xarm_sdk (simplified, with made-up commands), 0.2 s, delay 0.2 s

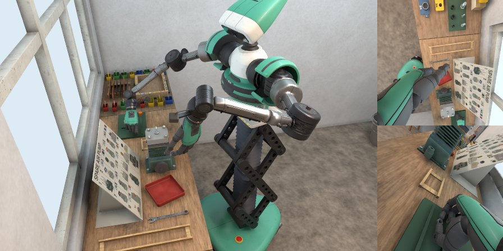R 478 -390 8, -1 1 -100, 31 95 1, 2, tips 18 34 106, 19 58 108, 7 44 68, -10 40 61, -21 39 55. L 501 302 450, 32 -85 -41, 8 -41 91, 10, tips 69 -88 87, 29 -109 120, 5 -116 127, -18 -110 121, -41 -93 104. Base. Camera 769 1110 1057, -32 -77 -56, -91 40 -4
right.set_servo_cartesian([478.0, -390.5, 8.3, 179.7, -0.4, 162.1])
right.set_gripper_position(17)
right.move_thumb(17.8, 33.9, 106.2)
right.move_index(18.7, 57.9, 107.9)
right.move_middle(6.6, 43.7, 68.0)
right.move_ring(-10.0, 39.6, 61.1)
right.move_little(-20.9, 39.2, 55.0)
left.set_servo_cartesian([500.9, 301.9, 450.3, 114.5, -3.7, 19.1])
left.set_gripper_position(89)
left.move_thumb(68.9, -87.8, 86.9)
left.move_index(28.9, -109.4, 120.0)
left.move_middle(5.4, -116.3, 127.2)
left.move_ring(-18.3, -109.6, 121.4)
left.move_little(-41.5, -93.0, 104.4)
base.move(0.0, 0.0, 0.0)

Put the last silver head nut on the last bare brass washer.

right.set_servo_cartesian([478.0, -390.9, 29.1, 179.7, -0.4, 162.1])
right.set_gripper_position(0)
right.move_thumb(17.8, 37.9, 104.3)
right.move_index(18.8, 53.8, 106.0)
right.move_middle(6.6, 44.7, 65.1)
right.move_ring(-10.0, 39.7, 58.7)
right.move_little(-21.3, 40.3, 52.4)
left.set_servo_cartesian([501.1, 301.8, 450.3, 114.5, -3.7, 19.1])
left.set_gripper_position(86)
left.move_thumb(68.3, -87.2, 86.9)
left.move_index(28.8, -109.6, 120.0)
left.move_middle(5.4, -116.5, 127.2)
left.move_ring(-18.3, -109.8, 121.3)
left.move_little(-41.3, -92.6, 104.5)
base.move(-0.1, -0.1, 0.0)
